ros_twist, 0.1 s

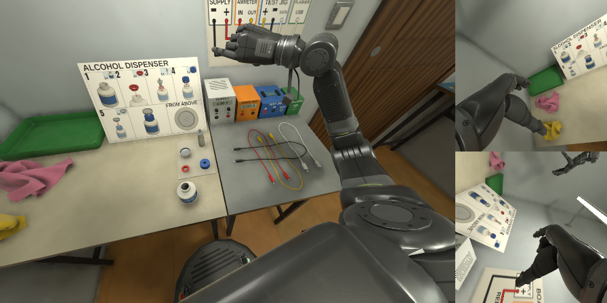R 543 -250 341, 95 5 -30, 3 97 26, 72, tips 15 -12 123, 15 105 124, 6 44 75, -10 40 66, -21 39 60. L 461 383 479, 0 0 -100, -100 0 0, 96, tips 15 12 123, 21 -106 124, 4 -106 125, -13 -107 122, -28 -104 102. Base. Head -24 48. Camera 102 -32 512, 55 -27 -79, -40 -92 3

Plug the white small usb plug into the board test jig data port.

right_twist: {linear: {x: -0.161, y: -0.159, z: -0.289}, angular: {x: -0.03, y: 1.38, z: 0.00}}
right_gripper: {position: 0.072}
right_thumb: {thumb_x: 0.000, thumb_y: 0.000, thumb_z: 0.000}
right_index: {index_x: 0.000, index_y: 0.000, index_z: 0.000}
right_middle: {middle_x: 0.000, middle_y: 0.000, middle_z: 0.000}
right_ring: {ring_x: 0.000, ring_y: 0.000, ring_z: 0.000}
right_little: {little_x: 0.000, little_y: 0.000, little_z: 0.000}
left_twist: {linear: {x: 0.000, y: 0.000, z: 0.000}, angular: {x: 0.00, y: 0.00, z: 0.00}}
left_gripper: {position: 0.096}
left_thumb: {thumb_x: 0.000, thumb_y: 0.000, thumb_z: 0.000}
left_index: {index_x: 0.000, index_y: 0.000, index_z: 0.000}
left_middle: {middle_x: 0.000, middle_y: 0.000, middle_z: 0.000}
left_ring: {ring_x: 0.000, ring_y: 0.000, ring_z: 0.000}
left_little: {little_x: 0.000, little_y: 0.000, little_z: 0.000}
cmd_vel: {linear: {x: 0.000, y: 0.000}, angular: {z: 0.00}}
head: {pan: 0.00, tilt: 0.00}
